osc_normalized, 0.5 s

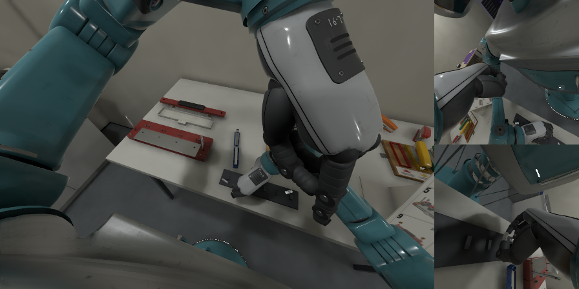R 369 10 20, 23 29 -93, -85 52 -4, 11, tips 17 28 106, 17 64 108, 7 43 68. L 274 -16 334, 0 0 -100, 57 82 0, 0, tips 26 -82 89, 21 -109 123, 6 -44 74. Base. Camera 173 24 488, 56 20 -80, 33 -94 0

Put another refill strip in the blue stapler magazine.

[-0.012, -0.041, -0.002, -0.463, 0.236, 0.141, 0.85, 0.001, 0.008, -0.005, 0.004, -0.007, -0.003, 0.000, 0.006, -0.006, 0.000, 0.000, 0.000, 0.000, 0.000, 0.000, 1.00, 0.000, 0.000, 0.000, 0.000, 0.000, 0.000, 0.000, 0.000, 0.000, 0.000, 0.000, 0.000]
